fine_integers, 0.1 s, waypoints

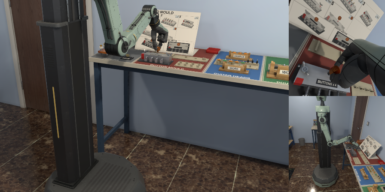R 168 546 86, 0 0 -100, 28 96 0, 11, tips 19 36 148, 21 78 150, 9 54 75, -13 52 67. Base. Camera 758 -1225 555, -33 86 -40, 93 36 2
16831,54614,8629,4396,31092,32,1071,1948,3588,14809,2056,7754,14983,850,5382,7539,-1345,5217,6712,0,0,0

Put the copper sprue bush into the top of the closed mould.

16628,54483,8005,4369,31046,-69,0,2188,5866,14036,2435,5436,14198,847,5203,7690,-1344,5226,6715,1,0,-5
